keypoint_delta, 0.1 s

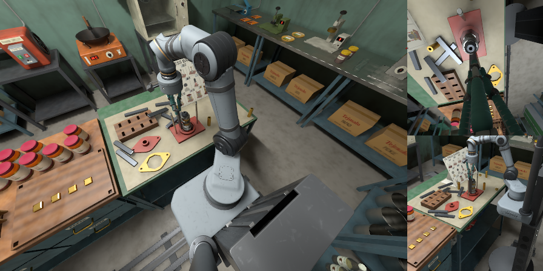R -143 523 511, -2 100 0, 89 2 -46, 20. Base. Camera 747, 0 83 55, 100 0 0

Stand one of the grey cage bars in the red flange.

R502500500508500496490500506 B500500500
